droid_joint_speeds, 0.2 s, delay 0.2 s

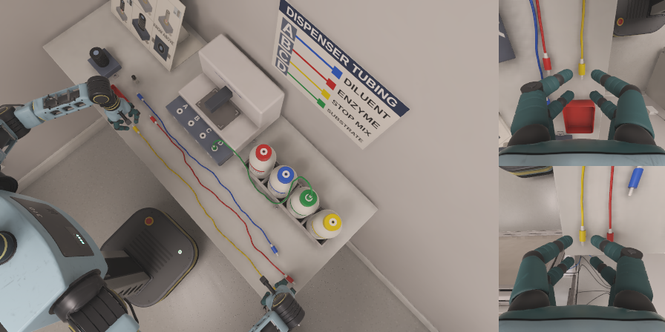R joints -28 71 20 90 76 -81 -1, 351 -548 96, 0 6 -100, 99 -11 0, 24, tips 19 -20 131, 19 20 131, -19 20 131, -19 -20 131. L joints 22 47 -30 105 55 -97 26, 435 272 92, -1 -6 -100, -99 10 0, 24, tips 18 20 131, 19 -20 131, -19 -20 131, -19 20 131. Torso joints 769. Base. Camera 393 -377 1197, 19 17 -97, 67 -74 1

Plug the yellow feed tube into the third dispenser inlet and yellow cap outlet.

[0.48, -0.23, -0.66, -0.28, -0.23, 0.29, -0.11, 0.79, 0.000, 0.000, 0.000, 0.000, 0.000, 0.000, 0.000, 0.000, 0.000, 0.000, 0.000, 0.000, -0.12, -0.14, -0.15, -0.29, -0.21, 0.34, -0.09, 0.78, 0.000, 0.000, 0.000, 0.000, 0.000, 0.000, 0.000, 0.000, 0.000, 0.000, 0.000, 0.000, 0.000, 0.000, 0.000, 0.00]
